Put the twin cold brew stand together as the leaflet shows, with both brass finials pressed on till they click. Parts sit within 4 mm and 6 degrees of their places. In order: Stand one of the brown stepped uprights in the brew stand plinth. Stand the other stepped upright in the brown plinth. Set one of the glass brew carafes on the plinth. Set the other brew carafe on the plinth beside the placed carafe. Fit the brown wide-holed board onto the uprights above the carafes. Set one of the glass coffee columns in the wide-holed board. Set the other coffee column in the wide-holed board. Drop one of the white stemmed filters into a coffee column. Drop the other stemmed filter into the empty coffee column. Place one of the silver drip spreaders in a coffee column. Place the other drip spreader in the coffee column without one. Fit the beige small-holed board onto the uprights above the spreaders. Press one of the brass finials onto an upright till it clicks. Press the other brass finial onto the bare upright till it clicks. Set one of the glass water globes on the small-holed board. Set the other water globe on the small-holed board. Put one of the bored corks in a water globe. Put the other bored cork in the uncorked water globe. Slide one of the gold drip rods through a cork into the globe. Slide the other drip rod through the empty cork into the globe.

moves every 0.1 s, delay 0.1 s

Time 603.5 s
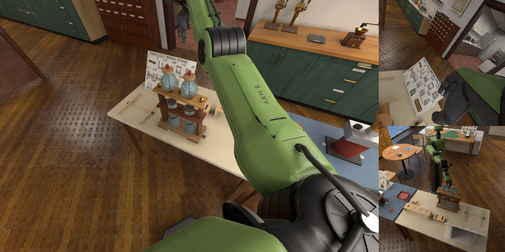C552 R492566427495600504481495598041t515519624i524574625m506574626r490541566e518538333 E475552

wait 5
R500499500
hold
hold
hold
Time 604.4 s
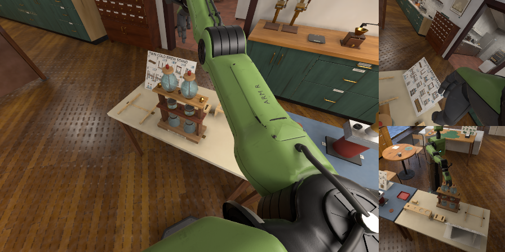C552 R492566427495600504481495598041t515519624i524574625m506574626r490541566e518538333 E475552

hold
hold
hold
hold
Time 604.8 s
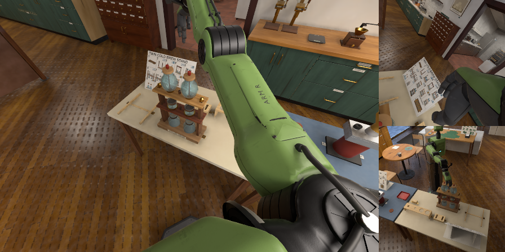C552 R492566427495600504481495598041t515519624i524574625m506574626r490541566e518538333 E475552

hold
